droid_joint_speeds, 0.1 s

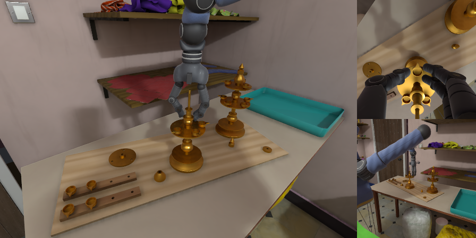R joints 130 34 -126 110 -68 25 -66, 731 -207 188, 1 0 -100, -68 -73 0, 28, tips 0 -26 177, 15 25 178, -15 25 178. Torso joints 571. Camera 282 136 478, 73 -48 -49, -55 -84 2

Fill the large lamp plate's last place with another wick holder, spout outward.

[0.01, -0.11, 0.05, -0.24, -0.09, 0.14, 0.11, 0.82, 0.000, 0.000, 0.000, 0.000, 0.000, 0.000, 0.000, 0.000, 0.000, -0.001]
